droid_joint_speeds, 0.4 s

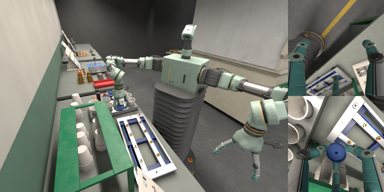R joints 92 53 -93 120 -124 107 144, 423 -250 168, 0 -1 -100, 36 93 -1, 51, tips 0 -33 146, 29 17 146, -30 17 147. L joints 104 80 -98 111 -125 117 43, 386 457 219, 0 0 -100, 62 78 0, 142, tips 0 82 147, 71 -41 147, -71 -41 147. Torso joints 387. Base. Camera 914 386 708, -66 -56 -49, -66 75 2

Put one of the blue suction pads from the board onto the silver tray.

[-0.04, -0.68, 0.00, -0.42, 0.00, -0.03, 0.27, 0.74, 0.000, 0.000, 0.000, 0.000, 0.000, 0.000, 0.000, 0.000, 0.000, 0.00, 0.00, 0.00, 0.00, 0.00, 0.00, 0.00, 0.00, 0.000, 0.000, 0.000, 0.000, 0.000, 0.000, 0.000, 0.000, 0.000, -0.001, 0.000, 0.000, 0.000]
